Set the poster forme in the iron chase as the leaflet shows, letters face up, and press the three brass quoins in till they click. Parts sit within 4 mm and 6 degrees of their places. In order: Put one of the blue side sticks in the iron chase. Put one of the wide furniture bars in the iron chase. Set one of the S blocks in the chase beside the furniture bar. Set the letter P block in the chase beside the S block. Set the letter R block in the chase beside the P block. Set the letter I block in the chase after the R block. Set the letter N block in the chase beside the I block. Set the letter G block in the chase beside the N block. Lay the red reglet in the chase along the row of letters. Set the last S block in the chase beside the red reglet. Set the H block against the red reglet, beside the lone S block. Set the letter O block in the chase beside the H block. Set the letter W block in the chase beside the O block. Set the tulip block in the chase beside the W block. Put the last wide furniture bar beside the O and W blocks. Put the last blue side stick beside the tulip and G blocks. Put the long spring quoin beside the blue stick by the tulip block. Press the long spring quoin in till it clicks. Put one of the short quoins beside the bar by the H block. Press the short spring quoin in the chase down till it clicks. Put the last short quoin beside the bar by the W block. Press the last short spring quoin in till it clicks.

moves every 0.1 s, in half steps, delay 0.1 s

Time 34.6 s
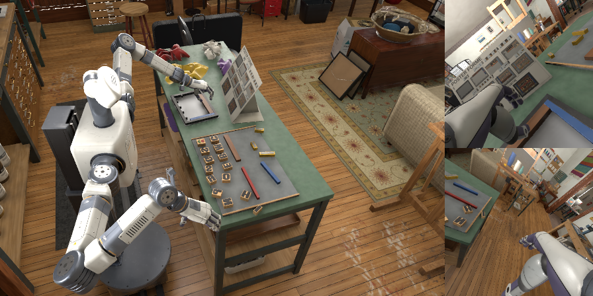C544 R494745411500600500600500508096t515488623i521606624m504606625r487607622l472604602e413729358 L489791650529596503405529494042t515482624i524424625m506424625r490460566l479461559e391700634

L498502480499518503500e526478494
L499500475499524503500t500504500i500497500m500497500e534476492
L504500456500544504500e555468487
L505500444501554506500t500503500e561472485
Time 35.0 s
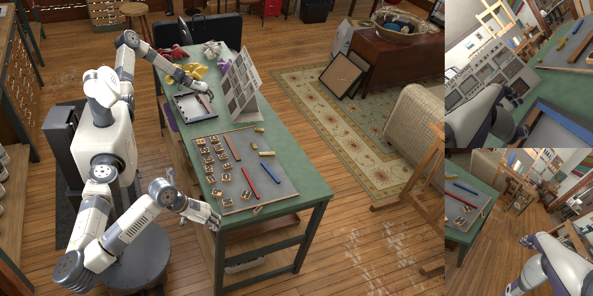C544 R494745411500600500600500508096t515488623i521606624m504606625r487607622l472604602e413728358 L489791644527596497405527512047t515484624i524422625m506422625r490460566l479461559e398695632

L504502459500538504500e529494497
L500500484e491514508
L497498499498502501500e475524512
Le472526512
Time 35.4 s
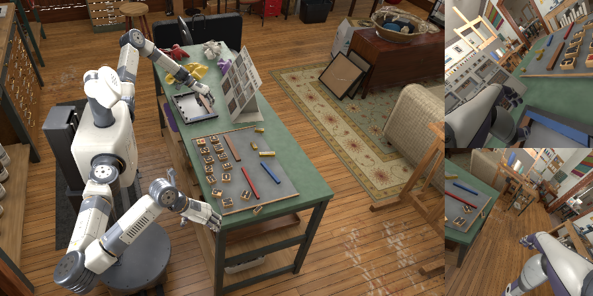C544 R494745411500600500600500508096t515488623i521606624m504606625r487607622l472604602e413728358 L489791638524597493407525528049t515485624i524421625m506421625r490460566l479461559e400696632

L500500500500500500500e474526511
Le476524510
Le477524509
Le479524508
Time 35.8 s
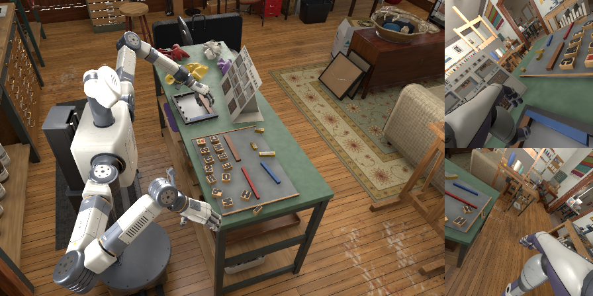C544 R495745411500600500600500508096t515488623i521606624m504606625r487607622l472604602e412728358 L489791638524597493407525528049t515485624i524421625m506421625r490460566l479461559e394701634

Le481524507
Le481524507
Le482522506
Le482524506
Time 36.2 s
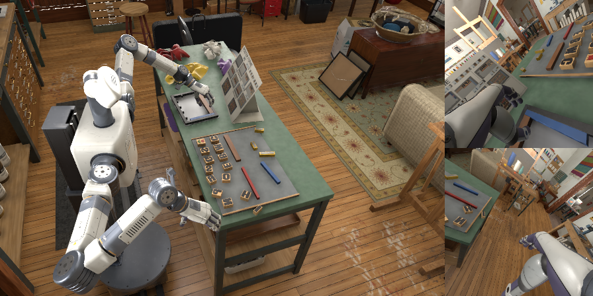C544 R494745411500600500600500508096t515488623i521606624m504606625r487607622l472604602e413729358 L489791639524597493407525528049t515485624i524421625m506421625r490460566l479461559e391705636

Le482524506
Le482526506
Le484524505
Le486524504
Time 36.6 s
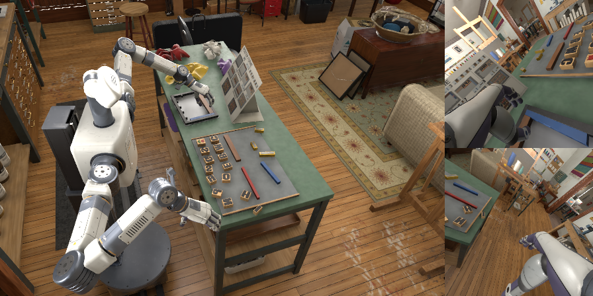C544 R494745411500600500600500508096t515488623i521606624m504606625r487607622l472604602e413728358 L489791639524597493407525528049t515485624i524421625m506421625r490460566l479461559e387710637

Le486524504
L500500500e486526504
Le488522503
Le488526503
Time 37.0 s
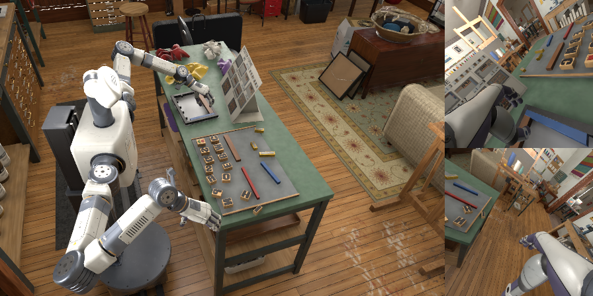C544 R494745411500600500600500508096t515488623i521606624m504606625r487607622l472604602e413728358 L489791639524597493407525528049t515485624i524421625m506421625r490460566l479461559e384715637

hold
Le489522502
Le489526502
Le489528502
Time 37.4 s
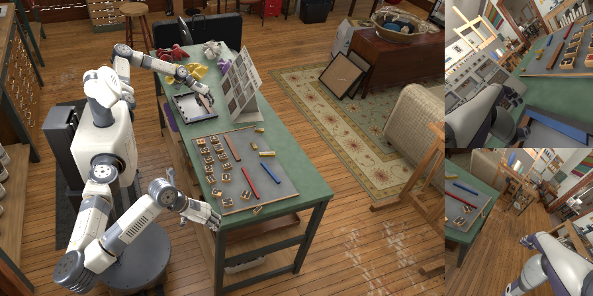C544 R494745411500600500600500508096t515488623i521606624m504606625r487607622l472604602e413729358 L489791639524597493407525528049t515485624i524421625m506421625r490460566l479461559e382720638

Le494524501
Le491520501
Le494522501
Le491524501
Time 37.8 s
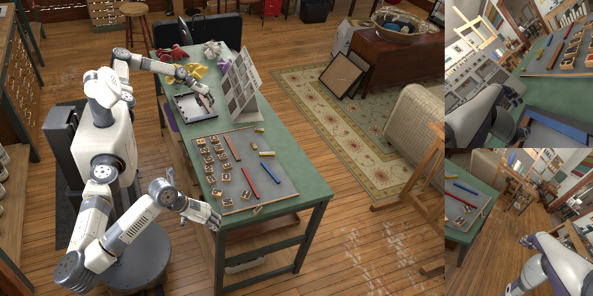C544 R494745411500600500600500508096t515488623i521606624m504606625r487607622l472604602e413729358 L489791639524597493407525528049t515485624i524421625m506421625r490460566l479461559e380724638

Le491526501
hold
Le494520501
L501502497500502500500t500501500i500499500m500498500e496524500
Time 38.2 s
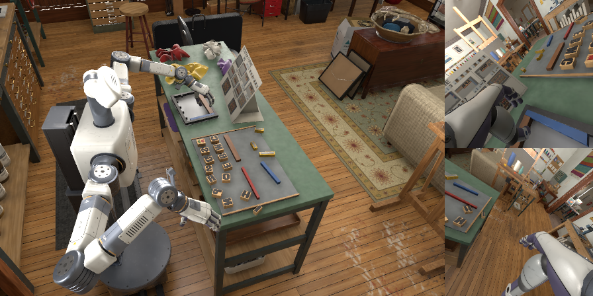C544 R494745411500600500600500508096t515488623i521606624m504606625r487607622l472604602e413728358 L489791639524597493407525528049t515485624i524421625m506421625r490460566l479461559e379729638

L504498475501524502500e510524506
L504500447503552505500m500499500
L508498426504570507500
L507500420504574507500
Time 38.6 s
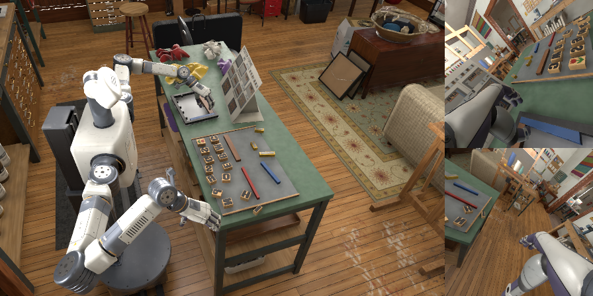C544 R494745411500600500600500508096t515488623i521606624m504606625r487607622l472604602e413729358 L490791630518598488419522554051t515486624i524421625m506420625r490460566l479461559e385732639

L507500420504576507500
L507500420505574504500
L507500420505574504500e583500503
L506500418506574503500e591498501
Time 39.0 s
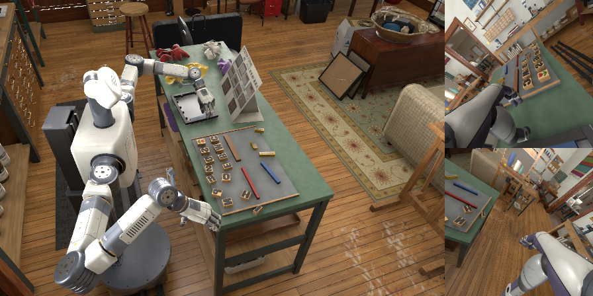C544 R494745411500600500600500508096t515488623i521606624m504606625r487607622l472604602e413729358 L491791613508599485457517589051t515486624i524421625m506420625r490460566l479461559e400733640

L507500420506574503500e594498494
L506502418506574503500e593498490
L506500418508574502500
L506498418507574500500
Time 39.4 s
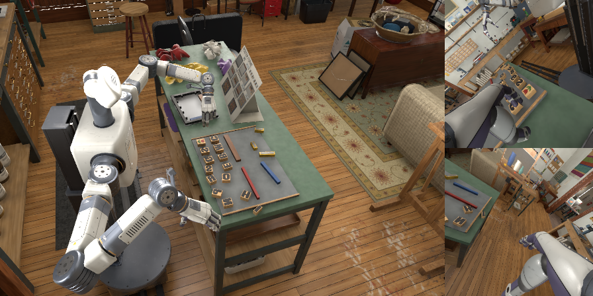C544 R494745411500600500600500508096t515488623i521606624m504606625r487607622l472604602e413729358 L491791597499599488507512599051t515486624i524421625m506420625r490460566l479461559e419733638

L506500418506574499500
L506502418506572499500
L505500416507574496500
L503498417507574496500
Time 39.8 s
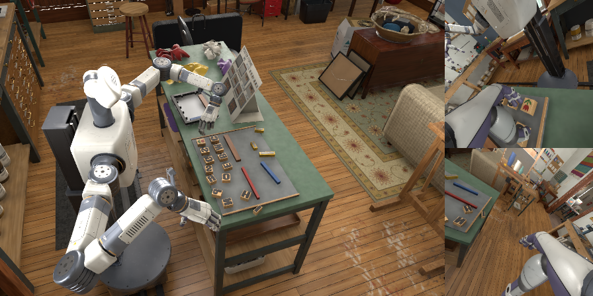C544 R494745411500600500600500508096t515488623i521606624m504606625r487607622l472604602e413729358 L492791580496600495556507583051t515486624i524421625m506420625r490460566l479461559e438733631

L504498419506574494500e588492449
L504500419504572495500e586492441
L503506426504566495500e573494443
L500512436502558496500e562500448
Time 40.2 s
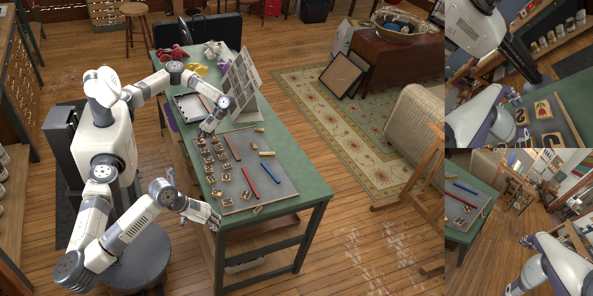C544 R494745411500600500600500508096t515488623i521606624m504606625r487607622l472604602e413728358 L493791564499600499589501546051t515486624i524421625m506420625r490460566l479461559e455731620

L499522459501538497500e541504462
L501532481500518500500
L501528497500504500500
hold
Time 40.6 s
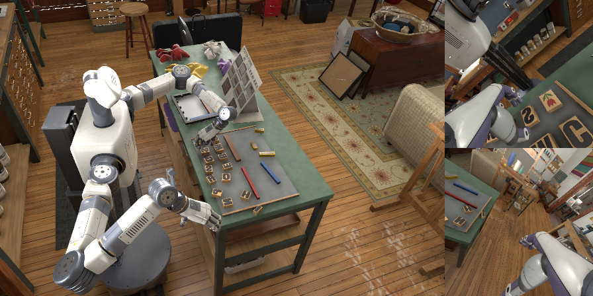C544 R494745411500600500600500508096t515488623i521606624m504606625r487607622l472604602e413728358 L493797559499600500596501529051t515486624i524421625m506420625r490460566l479461559e460733614

hold
hold
L496514500
L492528502t500495500i500505500m500505500
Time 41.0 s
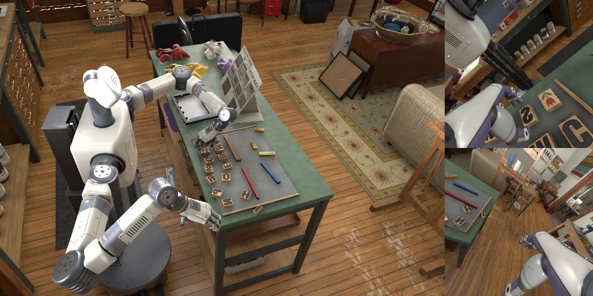C544 R494745411500600500600500508096t515488623i521606624m504606625r487607622l472604602e412728358 L493798559500600500596500529051t515486624i524421625m506420625r490460566l479461559e460733615

L492534502
L497528499t500495500i500505500m500505500
L500518500t500496500i500505500m500505500
Lt500496500i500505500m500505500
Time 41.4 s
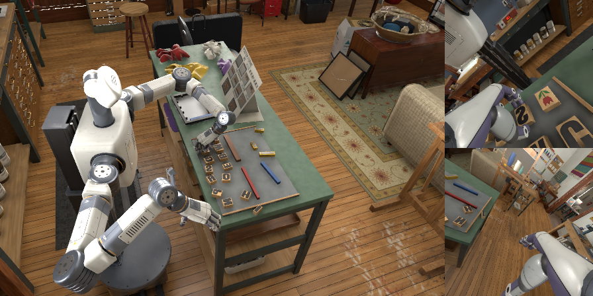C544 R494745411500600500600500508096t515488623i521606624m504606625r487607622l472604602e412728358 L492803559500600500596500529040t515481624i524426626m506426625r490460566l479461559e460736615

L500502500t500498500i499501500m500501500
Lt501491499i499503499m500502499r500499498l500499499
Lt501484497i499506498m500505498r500500497l501500497
Lt502482496i499508498m500507498l501499497
Lt501482496i499509498m500509498r500500497
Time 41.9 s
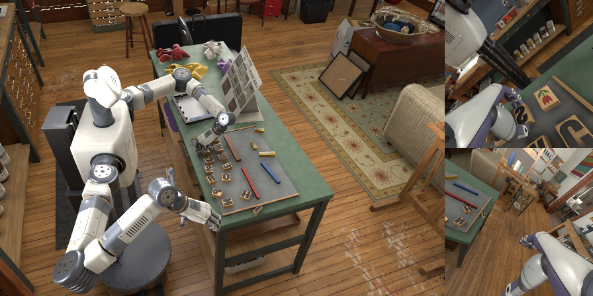C544 R494745411500600500600500508096t515488623i521606624m504606625r487607622l472604602e412728358 L492803559500600500596500529038t515479624i524427625m507427625r490460563l479460556e460736615

Lr500500497l501500498
Ll500500498
Lr500500497l500500498
hold
L500486500r500499497l500499498
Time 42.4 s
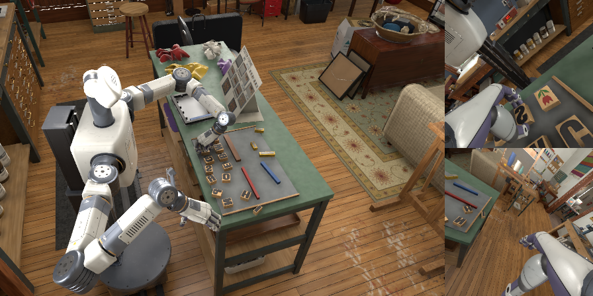C544 R494745411500600500600500508096t515488623i521606624m504606625r487607622l472604602e412728358 L492803559500600500596500529037t515479624i524427625m507427625r490460559l479460554e460736615

L500458500
L505440513500512500500
L511436535500536500500r500499499l500499498
L518452554499556503500e508462491
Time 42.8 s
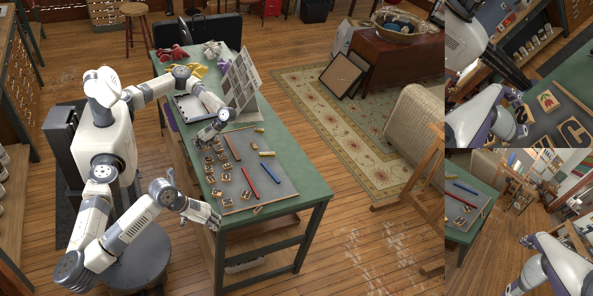C544 R494745411500600500600500508096t515488623i521606624m504606625r487607622l472604602e412728358 L493794562500600500598500519037t515479624i524427625m507427625r490459557l478459552e460732615

L521476564500568504500e513446483
L521494569502574503500r500499499e512440481
L520500570502576503500e508434482
L516500572502576503500e500444488
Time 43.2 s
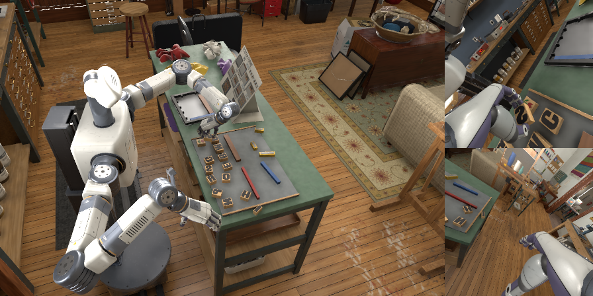C544 R495745411500600500600500508096t515488623i521606624m504606625r487607622l472604602e413728358 L497791575498600500596502470037t515479624i524427625m507427625r490458556l478458551e462721612

L514500573502576503500e491464501
L512500572504576502500e481484516
L509502571504576502500e471486526
L506500570504576502500
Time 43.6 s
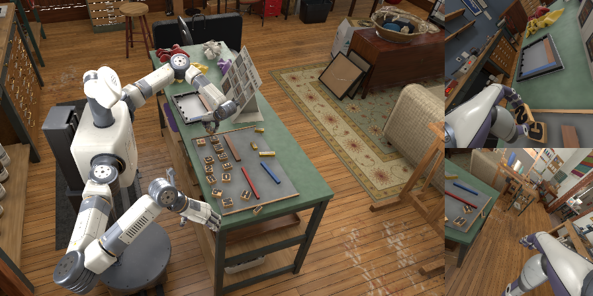C544 R495745411500600500600500508096t515488623i521606624m504606625r487607622l472604602e413728358 L499790590497600503568505426037t515479624i524427625m507427625r490458556l478458551e458715615

L501500569503576501500
L496500569504576500500
L494502569504574500500
L491502568504574500500
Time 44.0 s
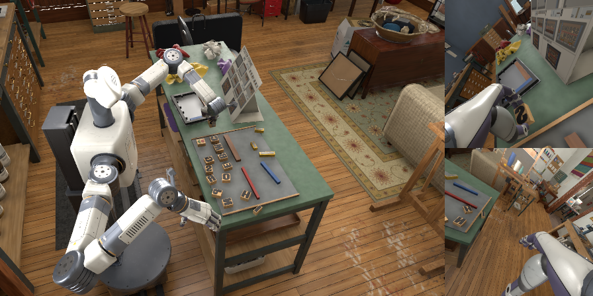C544 R494745411500600500600500508096t515488623i521606624m504606625r487607622l472604602e412728358 L499790604498600507522507403037t515479624i524427625m507427625r490458556l478458551e446714624

L486502568504576500500e397524562
L482502568504576500500e374554569
L479500568503576498500e354574564
Re500502500 L476500570503576498500e342574550
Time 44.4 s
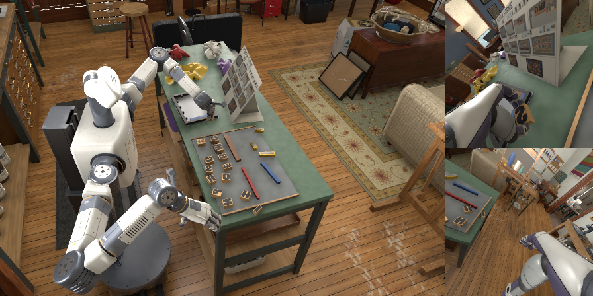C544 R494745411500600500600500508096t515488623i521606624m504606625r487607622l472604602e412728358 L496791617502600508470509405037t515479624i524427625m507427625r490458556l478458551e423723636

L472500572505574497500
L471500570502574496500
L470498568502576496500
L471504565502572496500
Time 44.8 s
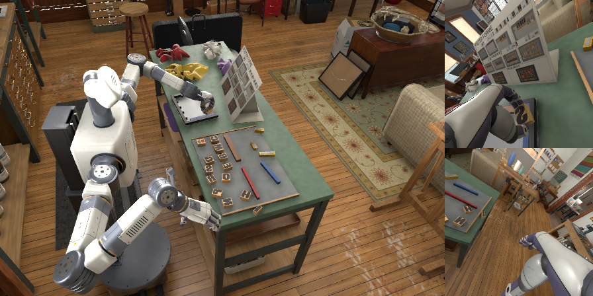C544 R494745411500600500600500508096t515488623i521606624m504606625r487607622l472604602e413729358 L491790631507599508427511432037t515479624i524427625m507427625r490458556l478458551e392735640

L471514558501562495500
L481524543500544496500
L491534524501524497500e467514491
L497530506
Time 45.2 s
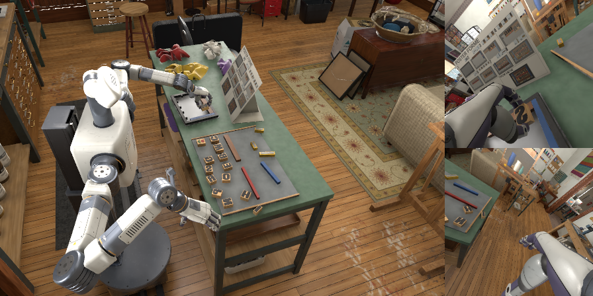C544 R494745411500600500600500508096t515488623i521606624m504606625r487607622l472604602e413729358 L487795640511599506409513459037t515479624i524427625m507427625r490458556l478458551e377740637

hold
L500504500499500498500
L500500500
hold
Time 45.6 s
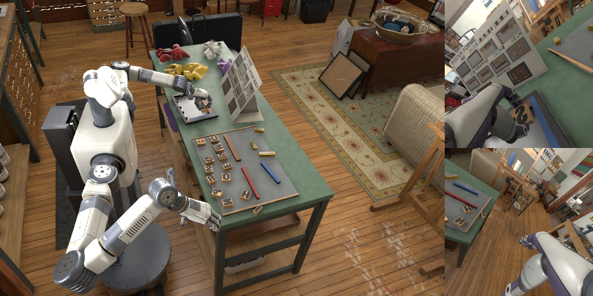C544 R494745411500600500600500508096t515488623i521606624m504606625r487607622l472604602e413729358 L487797640512599506409513460037t515479624i524427625m507427625r490458556l478458551e377740637

L500502500
L505506501502496503500
L508512502505494504500
L508524502
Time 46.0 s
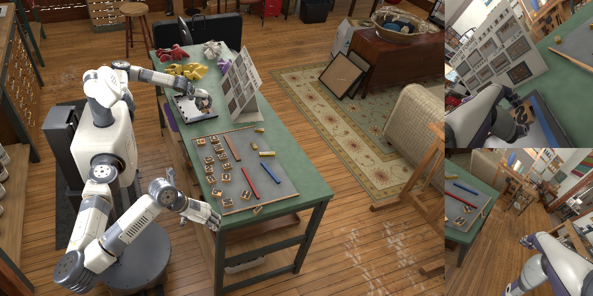C544 R494745411500600500600500508096t515488623i521606624m504606625r487607622l472604602e413728358 L488798640511599507410513458037t515479624i524427625m507427625r490458556l478458551e379740638

L503534501
L504530500
L506518499t501487498i500506499m499507498r500499500
L508508498t501496500i500502500m500502500
